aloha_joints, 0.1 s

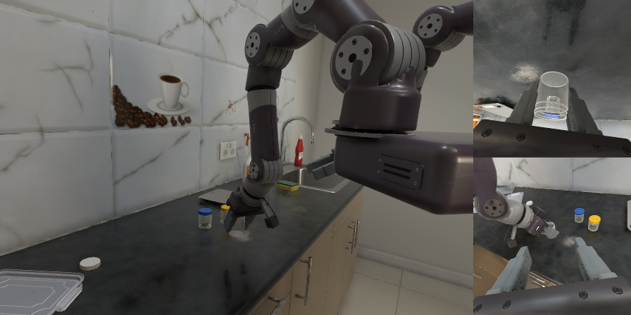R joints -20 19 67 84 -62 -58 -170, 382 103 229, 20 87 -45, 97 -23 0, 68. L joints 20 45 53 94 -3 -46 -2, 416 308 68, 55 15 -82, -26 97 1, 43. Torso joints 904. Camera -350 495 387, 96 -22 -16, -22 -97 5
[0.345, 0.781, 0.918, 1.634, -0.057, -0.795, -0.031, 0.46, -0.340, 0.331, 1.177, 1.464, -1.084, -1.015, -2.975, 0.72, 0.904]

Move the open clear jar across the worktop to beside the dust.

[0.243, 0.808, 0.964, 1.635, -0.029, -0.868, -0.024, 0.35, -0.338, 0.469, 1.168, 1.350, -1.125, -0.992, -2.993, 0.72, 0.904]
